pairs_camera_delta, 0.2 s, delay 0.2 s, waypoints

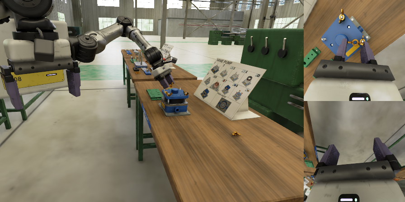R -206 -13 369, -2 93 36, -72 23 -66, 94. L 90 -91 1009, 50 86 11, -64 45 -63, 39. Camera 1256, 2 -93 -36

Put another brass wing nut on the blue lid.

R: position x=+0 y=+0 z=+0 rotation rx=+0.0 ry=+0.0 rz=+0.0 | L: position x=-30 y=-17 z=+68 rotation rx=-8.5 ry=-22.7 rz=-0.8 grip=-39
